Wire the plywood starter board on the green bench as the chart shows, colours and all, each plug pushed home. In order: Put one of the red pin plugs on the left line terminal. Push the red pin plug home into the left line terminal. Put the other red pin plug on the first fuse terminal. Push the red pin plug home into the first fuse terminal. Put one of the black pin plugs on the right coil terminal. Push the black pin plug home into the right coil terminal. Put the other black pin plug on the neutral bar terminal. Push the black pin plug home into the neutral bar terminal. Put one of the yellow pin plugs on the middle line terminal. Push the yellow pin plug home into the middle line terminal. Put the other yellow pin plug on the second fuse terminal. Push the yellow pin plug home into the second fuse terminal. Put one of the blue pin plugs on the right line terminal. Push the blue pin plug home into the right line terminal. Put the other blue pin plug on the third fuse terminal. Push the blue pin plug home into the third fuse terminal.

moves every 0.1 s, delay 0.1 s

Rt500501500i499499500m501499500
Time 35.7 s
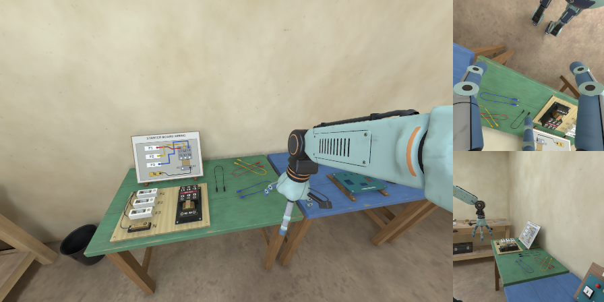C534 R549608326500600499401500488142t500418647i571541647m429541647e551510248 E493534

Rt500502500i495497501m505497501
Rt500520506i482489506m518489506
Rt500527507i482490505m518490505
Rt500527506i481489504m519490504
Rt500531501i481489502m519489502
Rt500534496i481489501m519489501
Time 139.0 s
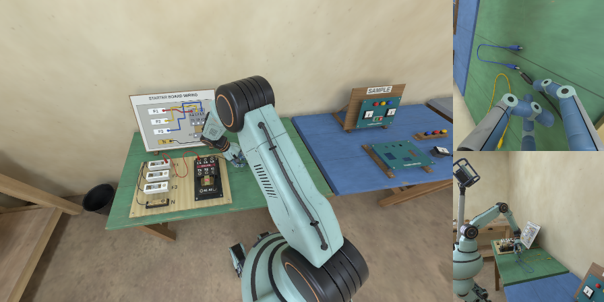C553 R524666361567574498426567503026t500528603i515509647m485508646e509548321 E480553

hold
R512504501
R524508501
R523510501
R514511501
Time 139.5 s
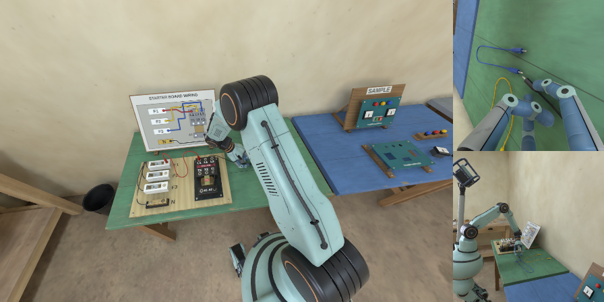C553 R531669361567574498426567502026t500528602i515509647m485508646e512549323 E480553

R506507500
hold
R500500500500499500500
hold
hold
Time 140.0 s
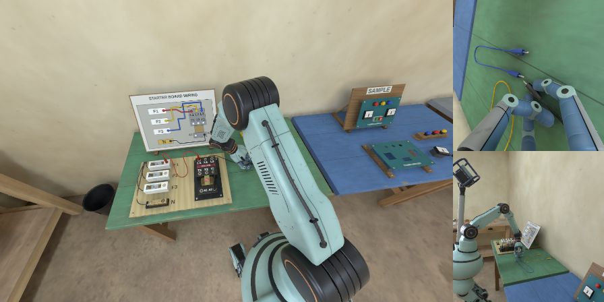C553 R533671361567574498426567502026t500528602i515509647m485508646e513550324 E480553

hold
hold
R500501501
R500503501
R501503501
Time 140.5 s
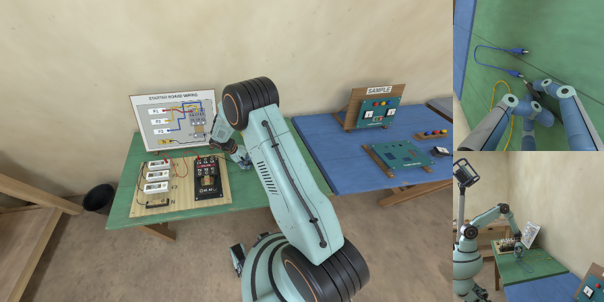C553 R533672362567574498426567502026t500528603i515509647m485508646e513550324 E480553

R500502500t500500499
R500502500i500501500m501501500
Ri500502500
Rt500500501i500504501m502503501
Ri500505501m502504501
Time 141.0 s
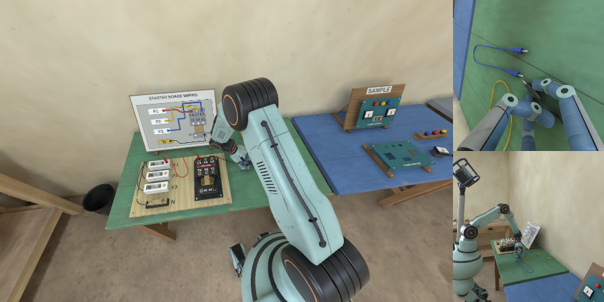C553 R533672362567574498426567502025t500528602i515507646m485507646e513551324 E480553

Ri500506501m502505501
Ri500507502m501506502
Rt500500499i501507502m500506501
Ri493498497m508498496
Rm507497497
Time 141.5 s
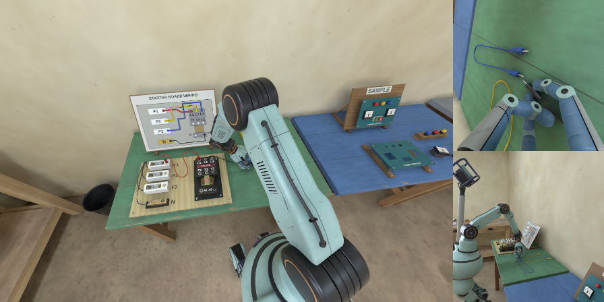C553 R533672362567574498426567502025t500528602i515508647m486508647e513551324 E480553

hold
Ri495500498m504498498
Rt500500501m505499498
Rt500500499
Ri496501499
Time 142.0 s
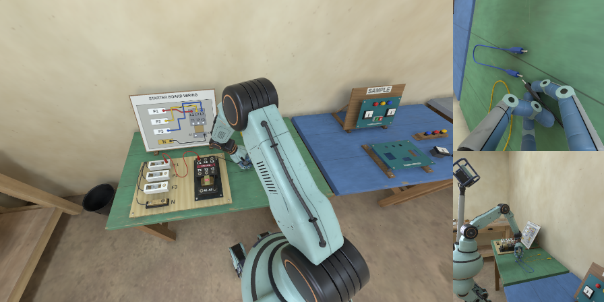C553 R533673362567574498426567502021t500528602i513507645m489506645e513551324 E480553

hold
Rt500499500m506499498
hold
hold
R500498500t500500499
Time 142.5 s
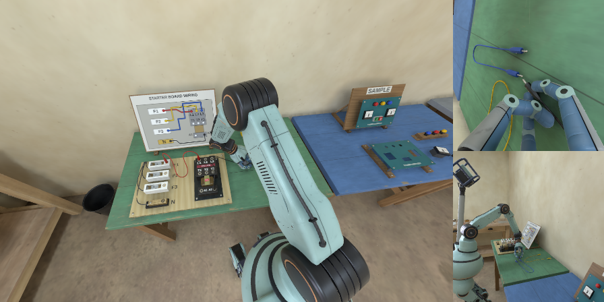C553 R533673362567574498426567502020t500527601i513507645m489506646e513551324 E480553

R500496500m506498497
R500493500t500501500
R500490500i495499498
R500488500t500501502
R500487500
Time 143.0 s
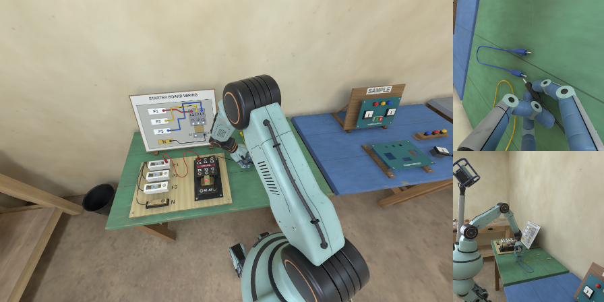C553 R533669362567574498426567502021t500528601i514508646m490505645e513549323 E480553

R500492500
R500497500
hold
hold
Rt500499498i490494498m511495495
Rt500499499i485491491m515492490
